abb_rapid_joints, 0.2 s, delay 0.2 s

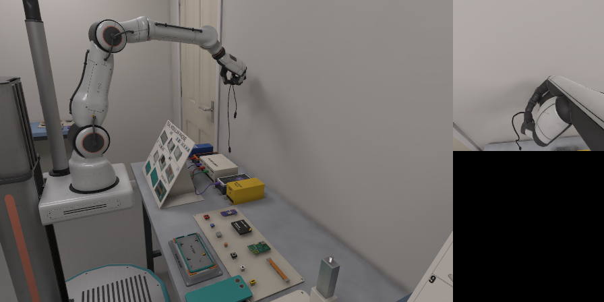R joints -14 10 82 -14 48 34, 740 212 451, 19 47 -86, 93 -36 1, 0, tips 25 57 155, 27 75 157, 10 64 89, -14 61 80, -31 59 72. Torso joints 490. Base. Camera 96 -1029 590, 42 84 -33, 90 -44 4
MoveAbsJ [-13.8,10.2,81.9,-14.4,47.6,33.9], vmax, fine, tool0;
g_MoveTo 0.0;
Set_thumb [25.2,57.3,155.2];
Set_index [27.3,74.6,157.3];
Set_middle [9.5,63.7,88.8];
Set_ring [-14.1,60.6,79.7];
Set_little [-31.1,59.2,72.1];
Set_torso [489.6];
Set_base [0.0,0.0,0.0];

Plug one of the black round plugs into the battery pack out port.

MoveAbsJ [-11.9,5.8,81.8,-6.0,52.0,22.2], vmax, fine, tool0;
Set_thumb [25.5,64.9,151.1];
Set_index [27.9,67.4,153.2];
Set_middle [9.5,63.9,88.8];
Set_ring [-14.6,60.6,79.7];
Set_little [-30.3,58.9,72.5];
